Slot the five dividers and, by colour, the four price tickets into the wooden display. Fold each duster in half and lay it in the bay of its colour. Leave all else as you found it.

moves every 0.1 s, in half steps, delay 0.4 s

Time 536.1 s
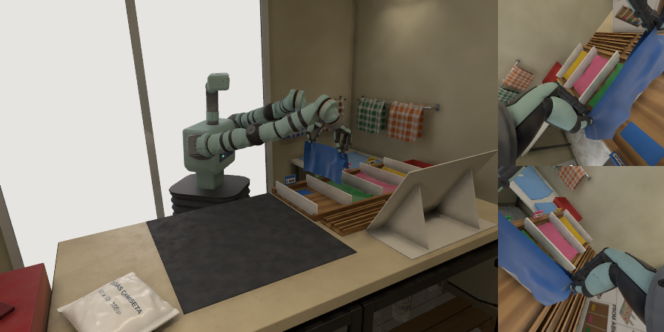C518 R590586567500600500590500544000t512528605i518539604m503536604e507568579 L569587608487599496406486469000t513472604i518462604m503464605e528562671

hold
R492502504 L496502506
R492508504 L496506506
R492510504 L498508506
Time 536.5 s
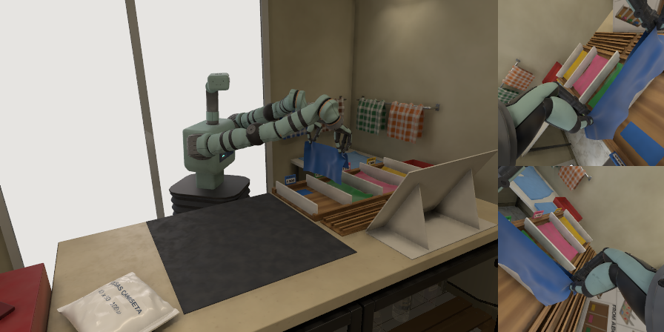C518 R590586567500600500590500544000t512528605i518539604m503536604e507568579 L569587608487599496406486469000t513472604i518462604m503464605e528562671

R490510504 L498510506
R492510504 L496510506500500498500
R492512504 L496512506
R492514504 L496514508
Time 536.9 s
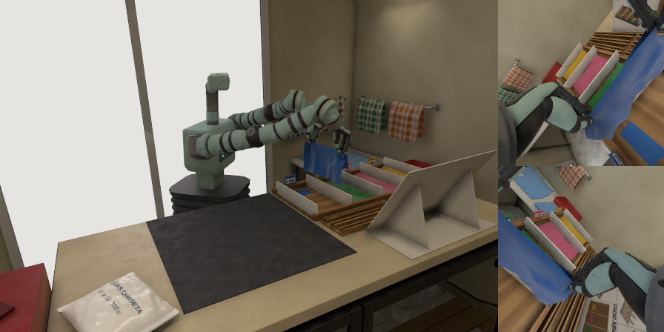C518 R590587567500600500590500544000t512528605i518539604m503536604e507571577 L569588608487599495406487469000t513472604i518462604m503464605e528563671

R492516504 L496514506500498498500
R494518504502502500500 L498516506
R494518504 L498518506502500498500
R494520504500500500500 L498520506
